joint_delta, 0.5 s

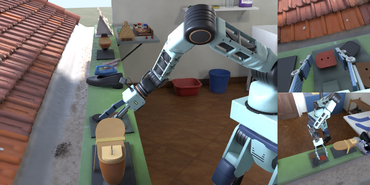R joints 2 57 -51 119 -43 -60 -128, 546 -349 47, 76 -22 -60, -28 -96 0, 73. Torso joints 388. Base. Camera 896 632 609, -42 -82 -39, -88 47 -2

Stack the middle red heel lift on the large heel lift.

R504513507496513496494500
